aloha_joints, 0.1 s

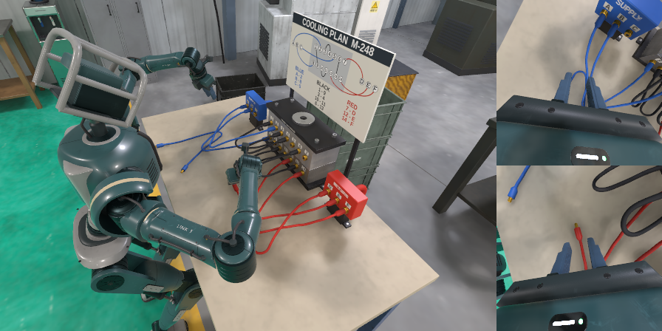R joints 99 57 -97 119 -73 56 -23, 411 -109 95, 9 56 -83, 99 -17 -1, 31. L joints 119 65 -96 109 -93 94 61, 477 338 211, 37 14 -92, 33 -94 -1, 28. Torso joints 324. Base. Camera 118 -764 808, 33 67 -67, 90 -44 1
[2.075, 1.128, -1.684, 1.895, -1.631, 1.647, 1.065, 0.26, 1.733, 1.000, -1.701, 2.085, -1.268, 0.972, -0.393, 0.29, 0.324, 0.000, 0.000, 0.000]

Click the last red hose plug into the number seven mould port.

[2.079, 1.126, -1.681, 1.892, -1.627, 1.652, 1.063, 0.26, 1.692, 0.978, -1.739, 2.071, -1.263, 0.935, -0.484, 0.29, 0.321, 0.000, 0.000, 0.000]
